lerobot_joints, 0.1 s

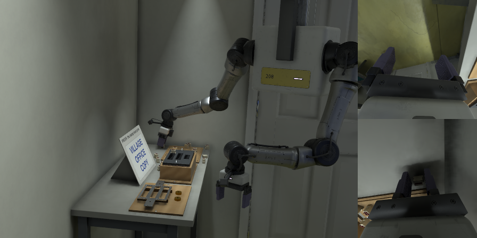R joints -38 31 64 53 55 -57 -19, -79 -789 20, 12 -23 -97, -88 -47 0, 31. L joints 22 -1 -42 80 14 -96 42, 449 -2 57, 0 0 -100, 0 -100 0, 94. Torso joints 515. Base. Camera 1644 666 612, -78 -60 -19, -62 79 3
{"right_j1.pos": -37.5, "right_j2.pos": 30.7, "right_j3.pos": 64.4, "right_j4.pos": 53.4, "right_j5.pos": 55.0, "right_j6.pos": -56.6, "right_j7.pos": -18.6, "right_grip.pos": 33, "left_j1.pos": 21.6, "left_j2.pos": -0.6, "left_j3.pos": -41.9, "left_j4.pos": 79.7, "left_j5.pos": 13.8, "left_j6.pos": -96.2, "left_j7.pos": 41.5, "left_grip.pos": 100, "t1.pos": 514.7, "forward.pos": 0.0, "left.pos": 0.0, "turn_left.pos": 0.0}

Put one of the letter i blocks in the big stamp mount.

{"right_j1.pos": -37.6, "right_j2.pos": 30.7, "right_j3.pos": 64.4, "right_j4.pos": 53.4, "right_j5.pos": 55.0, "right_j6.pos": -56.7, "right_j7.pos": -18.6, "right_grip.pos": 2, "left_j1.pos": 21.6, "left_j2.pos": -0.6, "left_j3.pos": -41.9, "left_j4.pos": 79.7, "left_j5.pos": 13.8, "left_j6.pos": -96.3, "left_j7.pos": 41.5, "left_grip.pos": 100, "t1.pos": 514.7, "forward.pos": 0.0, "left.pos": 0.0, "turn_left.pos": 0.0}
